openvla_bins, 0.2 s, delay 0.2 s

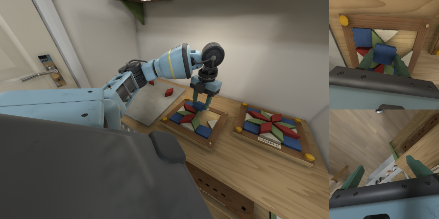R 293 179 2, 0 78 63, -37 -58 72, 110. L 164 -25 516, 0 78 62, 68 46 -58, 50. Base. Head 68 39. Camera 1202, 0 -78 -63

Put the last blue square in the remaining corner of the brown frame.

128 128 128 128 128 128 255 143 134 128 128 119 120 93 128 128 128 128 128
